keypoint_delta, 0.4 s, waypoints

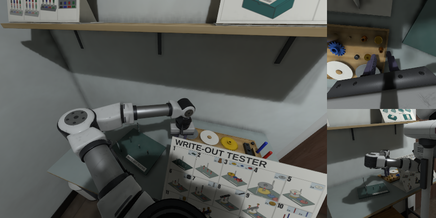R 89 510 366, 0 100 1, -100 0 -1, 30. Base. Camera 1474, 0 62 78, 100 0 0

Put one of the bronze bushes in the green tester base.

R500537499503499499503500500 B500500500
